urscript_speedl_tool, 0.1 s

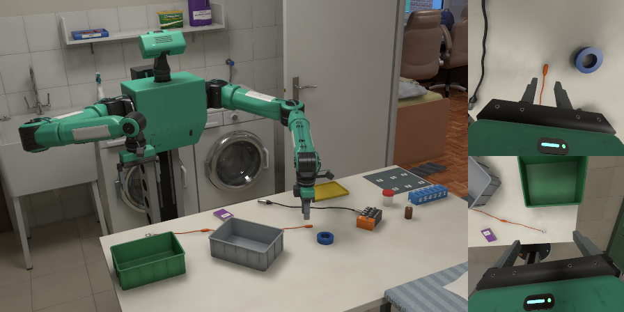R -351 688 1481, 0 100 0, -87 0 -50, 110. L 222 888 1573, 0 100 1, 3 1 -100, 36. Camera 953, -2 38 93, 100 5 0

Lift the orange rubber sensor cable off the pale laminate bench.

speedl(in_tool([0.000, 0.000, 0.000, 0.00, 0.00, 0.00]), a=5) # right
rq_move(0) # right
speedl(in_tool([-0.003, 0.001, 0.004, 0.00, 0.00, 0.00]), a=5) # left
rq_move(171) # left
